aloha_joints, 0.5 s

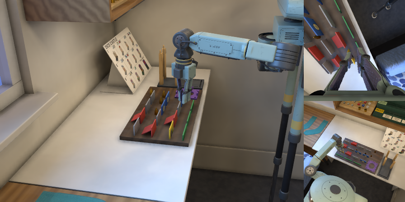R joints -96 109 80 107 68 94 104, 582 282 171, -1 -1 -100, -88 47 0, 15. Torso joints 619. Base. Camera 410 1566 770, 21 -88 -43, -98 -22 -3
[-1.668, 1.903, 1.391, 1.874, 1.191, 1.639, 1.811, 0.12, 0.619, 0.000, 0.000, 0.000]

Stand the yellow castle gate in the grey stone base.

[-1.587, 1.853, 1.531, 1.761, 1.283, 1.553, 1.502, 0.12, 0.618, 0.000, 0.000, 0.000]
